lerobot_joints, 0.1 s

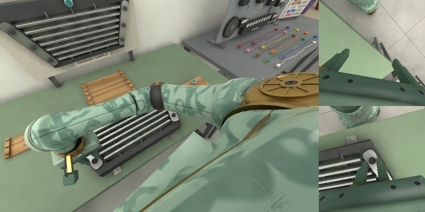R joints 60 7 -75 102 106 -133 145, 363 29 74, 0 0 -100, 17 99 0, 24. L joints 69 82 -75 137 111 -102 106, 313 329 131, 1 0 -100, -33 94 0, 110. Torso joints 365. Base. Head -44 53. Camera 111 -51 544, 44 -42 -80, -69 -72 0
{"right_j1.pos": 60.5, "right_j2.pos": 6.7, "right_j3.pos": -74.6, "right_j4.pos": 101.8, "right_j5.pos": 105.8, "right_j6.pos": -133.5, "right_j7.pos": 144.5, "right_grip.pos": 21, "left_j1.pos": 69.1, "left_j2.pos": 81.9, "left_j3.pos": -74.9, "left_j4.pos": 136.8, "left_j5.pos": 110.9, "left_j6.pos": -102.3, "left_j7.pos": 106.1, "left_grip.pos": 100, "t1.pos": 365.5, "forward.pos": 0.0, "left.pos": 0.0, "turn_left.pos": 0.0, "pan.pos": -43.6, "tilt.pos": 52.7}

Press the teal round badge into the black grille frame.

{"right_j1.pos": 62.5, "right_j2.pos": 13.3, "right_j3.pos": -74.1, "right_j4.pos": 108.1, "right_j5.pos": 110.0, "right_j6.pos": -133.7, "right_j7.pos": 145.3, "right_grip.pos": 21, "left_j1.pos": 69.2, "left_j2.pos": 81.8, "left_j3.pos": -74.8, "left_j4.pos": 136.9, "left_j5.pos": 111.0, "left_j6.pos": -102.4, "left_j7.pos": 106.3, "left_grip.pos": 100, "t1.pos": 365.4, "forward.pos": -0.1, "left.pos": 0.1, "turn_left.pos": 0.0, "pan.pos": -43.5, "tilt.pos": 52.7}
